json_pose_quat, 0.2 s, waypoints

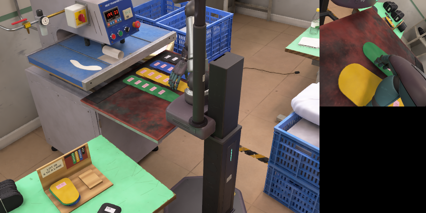R 332 -177 170, 7 2 -100, -14 99 1, 96, tips 15 -18 120, 21 111 121, 3 112 123, -13 112 119, -28 110 98. Base. Camera -865 1188 1296, 58 -57 -58, -72 -69 -5
{"arm": {"position": [0.332, -0.177, 0.170], "rotation": [0.034, -0.070, 0.997, 0.008], "gripper": 0.096, "thumb": [0.015, -0.018, 0.120], "index": [0.021, 0.111, 0.121], "middle": [0.003, 0.112, 0.123], "ring": [-0.013, 0.112, 0.119], "little": [-0.028, 0.110, 0.098]}, "base": [0.000, 0.000, 0.000]}

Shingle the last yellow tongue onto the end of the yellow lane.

{"arm": {"position": [0.339, -0.144, 0.199], "rotation": [0.033, -0.065, 0.997, 0.009], "thumb": [0.015, -0.017, 0.120], "index": [0.021, 0.112, 0.121], "middle": [0.004, 0.112, 0.122], "ring": [-0.013, 0.111, 0.118], "little": [-0.028, 0.109, 0.098]}}
